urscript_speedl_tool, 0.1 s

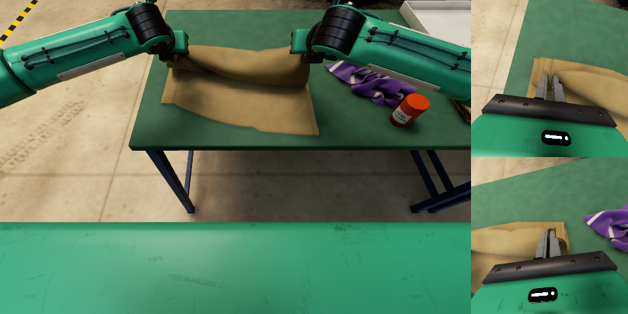R 188 374 556, 0 64 77, 100 0 -1, 4. L -182 420 606, 0 73 68, 100 0 0, 10. Base. Head 0 60. Camera 1304, 0 87 49, 100 0 0

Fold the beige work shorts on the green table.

speedl(in_tool([-0.154, 0.000, -0.024, -0.03, 0.13, -0.03]), a=5) # right
rq_move(255) # right
speedl(in_tool([-0.089, -0.004, -0.004, 0.00, 0.08, 0.00]), a=5) # left
rq_move(243) # left
set_base([0.000, 0.000, 0.00])
set_head([0.00, 0.00])
